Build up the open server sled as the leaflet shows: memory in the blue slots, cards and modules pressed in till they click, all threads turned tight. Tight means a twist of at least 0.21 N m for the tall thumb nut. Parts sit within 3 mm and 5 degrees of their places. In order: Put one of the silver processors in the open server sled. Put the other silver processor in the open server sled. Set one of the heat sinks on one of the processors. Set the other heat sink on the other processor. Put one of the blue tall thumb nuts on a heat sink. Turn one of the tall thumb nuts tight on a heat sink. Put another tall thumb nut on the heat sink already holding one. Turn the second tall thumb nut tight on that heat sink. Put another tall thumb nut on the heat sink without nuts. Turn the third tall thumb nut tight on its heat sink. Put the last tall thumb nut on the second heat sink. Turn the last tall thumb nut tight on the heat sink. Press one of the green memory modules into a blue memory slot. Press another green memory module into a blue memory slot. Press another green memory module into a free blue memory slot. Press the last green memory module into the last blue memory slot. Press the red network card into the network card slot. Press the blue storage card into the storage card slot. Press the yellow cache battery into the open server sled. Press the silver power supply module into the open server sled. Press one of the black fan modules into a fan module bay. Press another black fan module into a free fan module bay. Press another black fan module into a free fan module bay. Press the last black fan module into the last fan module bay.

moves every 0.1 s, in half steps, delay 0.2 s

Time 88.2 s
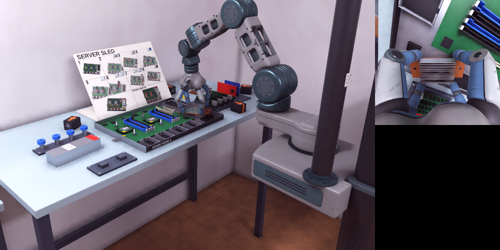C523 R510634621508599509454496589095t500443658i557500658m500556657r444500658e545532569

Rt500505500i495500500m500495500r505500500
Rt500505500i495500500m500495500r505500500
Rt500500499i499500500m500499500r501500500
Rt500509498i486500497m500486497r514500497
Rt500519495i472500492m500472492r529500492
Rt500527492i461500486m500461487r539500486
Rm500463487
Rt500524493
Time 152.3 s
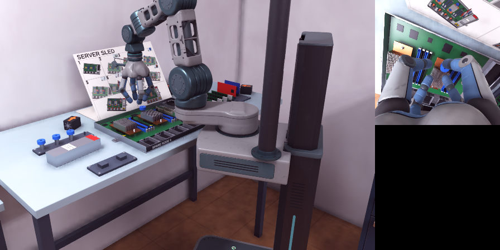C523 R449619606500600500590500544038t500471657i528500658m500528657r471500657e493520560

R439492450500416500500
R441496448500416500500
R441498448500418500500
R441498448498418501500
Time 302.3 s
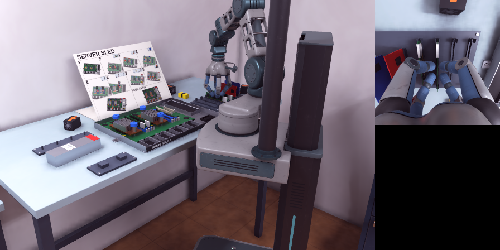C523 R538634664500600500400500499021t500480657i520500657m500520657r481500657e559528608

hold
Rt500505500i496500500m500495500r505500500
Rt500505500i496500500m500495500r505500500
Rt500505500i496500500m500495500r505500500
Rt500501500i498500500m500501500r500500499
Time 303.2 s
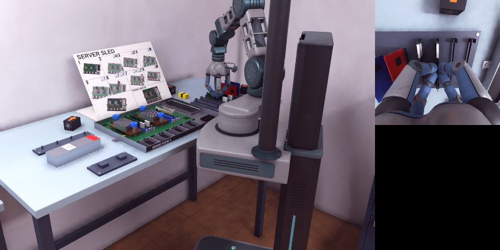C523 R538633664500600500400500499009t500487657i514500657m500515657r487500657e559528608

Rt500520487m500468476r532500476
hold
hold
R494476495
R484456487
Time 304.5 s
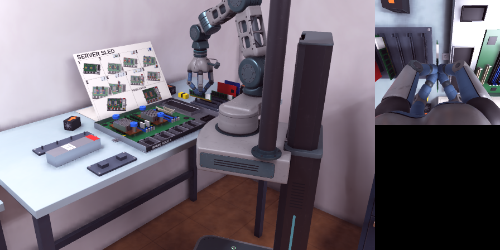C523 R514624644501600501400501500005t500489655i512500656m500512656r489500656e552522596

R401500415e457506490
R404502415
R406506419
R413508426
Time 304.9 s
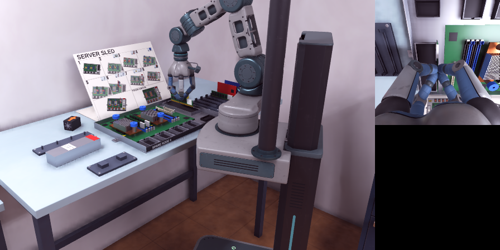C523 R493624627501600500400501500005t500489655i512500656m500512656r489500656e544521593

R437514446
R460520467
R483516485
hold
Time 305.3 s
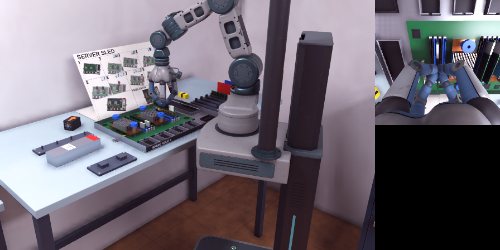C523 R475626612501600500400501499005t500489655i512500656m500512656r489500656e533522591

hold
hold
hold
hold
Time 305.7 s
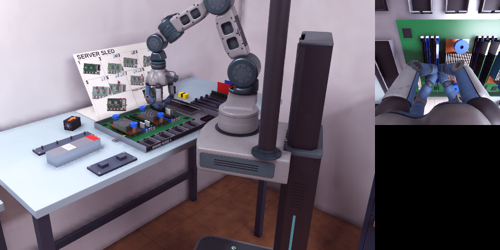C523 R473628610500600500400500499005t500489655i512500656m500512656r489500656e530523591

R500502500
R500506500
R500510500498500501500
R500510500
R501510502
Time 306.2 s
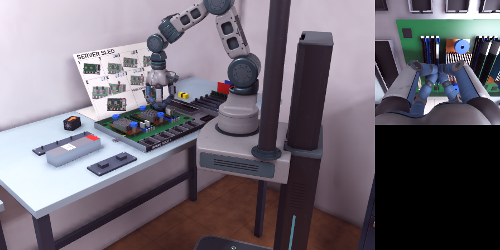C523 R473629610500600500400500499005t500489655i512500656m500512656r489500656e530523592

R500510500t500519488m500468476r532501476
R500510500
R500510500
R502510499
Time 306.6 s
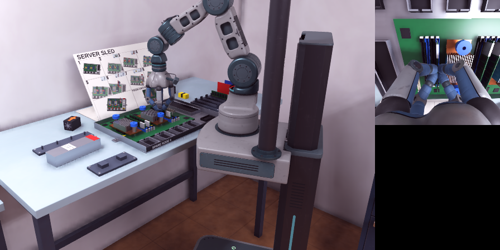C523 R473631610500600499400500499005t500489656i512500656m500512656r489500656e529524592

R502508499
R500504500
R500504500
hold
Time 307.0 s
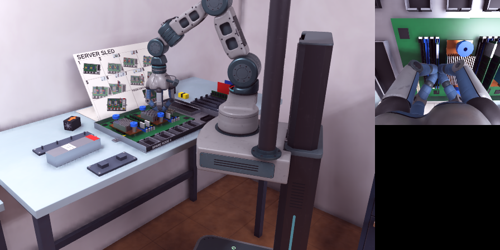C523 R473633610500600499400500500005t500489656i512500656m500512656r489500656e528524592

hold
R500508500t500525482i460501465m500459465r540501465
R500514500t500527480i458501462m500458462r542501462
R500518500i458501462r542501462
R500522500m500458462r542501462
R502528499t500528479i459500463r542500461
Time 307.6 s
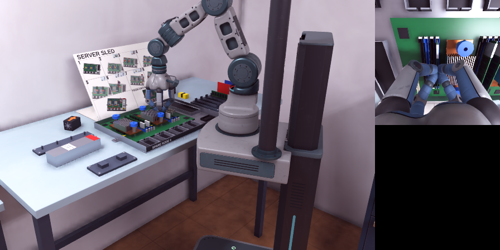C523 R473633610499600499400499500004t500489655i511500655m500512656r489500656e528524592

R502532499
hold
hold
hold
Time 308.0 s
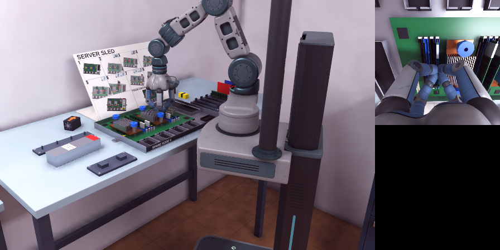C523 R473633610498600499400498500003t500489655i511500655m500511655r490500656e528524593

R500516500
R500502500t500522485i467500474m500466474r534500473
R501500502t500508496i488500493m500487493r513500493
Rt500499500i501500500m500501500r499500500
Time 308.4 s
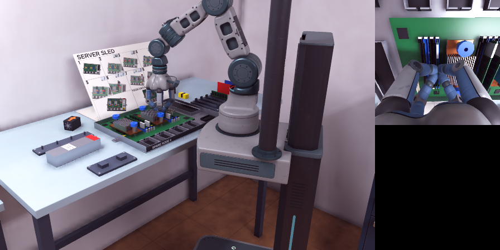C523 R473633610499600499400499500003t500489655i511500655m500511656r490500656e528524593

R502502503t500497500i503500500m500503500r497500500
R504502502t500495500i505500500m500505500r495500500
R505502504t500481501i519500501m500520501r480500500
Rt500471501i530500501m500531501r470500500
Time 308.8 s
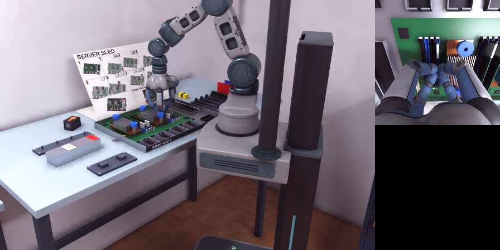C523 R473633610499600499400499499008t500486655i513500655m500513656r487500656e528524593

R503502505t500480501i534500501m500535501r478500500
R499504503t500491501i532500502m500532501r490500501
R495504496t500500501i528500502m500527502
R493504493i524500503m500524503
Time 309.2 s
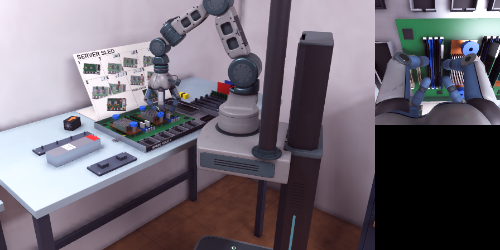C523 R475633612500600499400500500051t500461657i531500653m500531654r462500657e529524593

Ri522500503m500521503
Ri521500504m500520504
R489504488i520500505m500519505
R490504490m500518505
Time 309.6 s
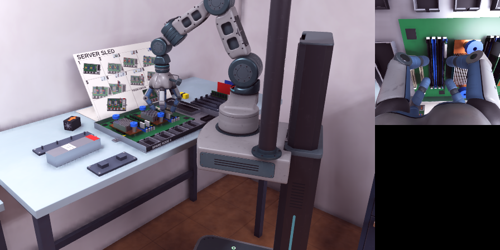C523 R476633613500600499400500501059t500462658i539500653m500540653r462500658e530524593

Ri519500505m500517505
R489506491i518500505m500516505
R489508491m500515505
R492508491i517500504m500514504
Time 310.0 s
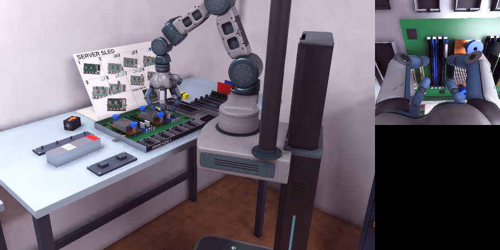C523 R477632613499600499400499501061t500462658i541500656m500542656r462500658e530524593

R493508493i515500503m500513503
Rm500512502
Ri513500503m500511502
R493506493i512500503m500510502
R497490495i511500502m500509502
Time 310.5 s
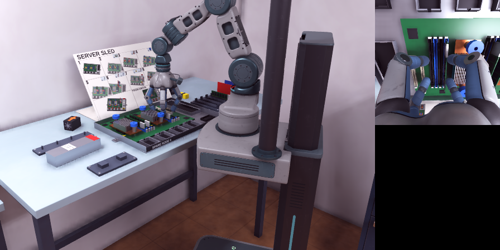C523 R477632613499600499400499500062t500462658i543500658m500543659r462500658e531523593

R506474505t500506500i504500500m500503500r506500500
R535472530t500512500i497500498m500497498r512500500
R565482557t500512500i492500498m500493498r513500500
R587494574t500513500i494500498m500495498r513500500
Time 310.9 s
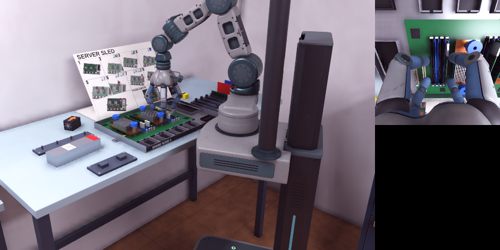C523 R478629614500600499400500499063t500465658i547500660m500547660r464500658e532523593

R591496581t500504498i489500497m500489497r506500497
R591498581t500514493i472500490m500472490r521500489e549504512
R590498579t500502500i489500500m500490500r503500500e542506515
R592500578i492500502m500493502e537504516
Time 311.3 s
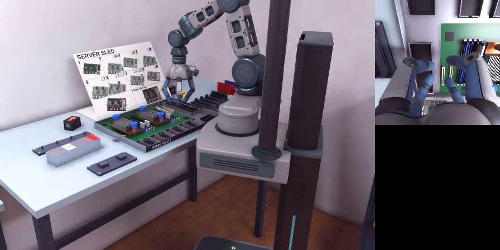C523 R496627629500600499400500499040t500478657i537500657m500537657r478500656e543521594

R587500579502500499500i497500504m500497504e534506518
R590500579t500506497i491500496m500491496r509500496e533510524
R590498579t500521489i472500483m500471484r530500482
R590500579t500502499i496500499m500497499r503500499
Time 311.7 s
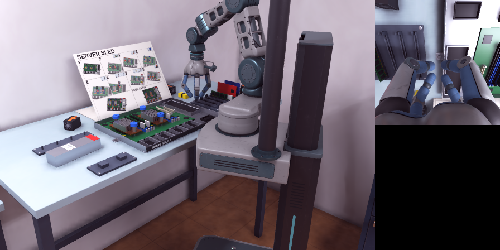C523 R514627646500600499400500499025t500480657i523500657m500524657r481500657e551523598

R589502577t500505497i488500495m500488495r509500495
R587500574t500492504i509500507m500507506r488500505
R577502566
R555508549502500499500
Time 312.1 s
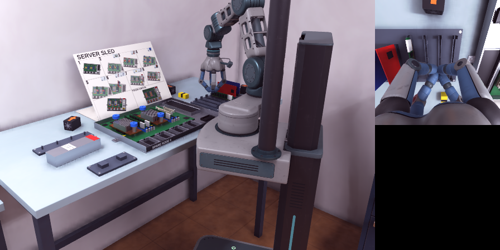C523 R534627662500600499400500499007t500487654i511500652m500513652r491500652e557525604

R533512531m500504502
R515508514
R505504504r499500501
hold
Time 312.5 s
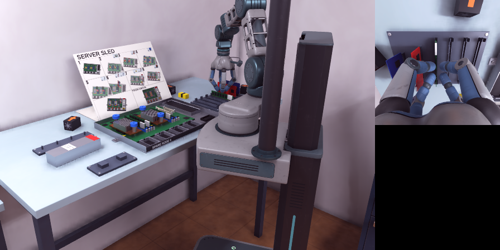C523 R544629671500600499400500499020t500481657i519500657m500519657r481500657e561528610

hold
hold
R499508498
R499516498
R498520501
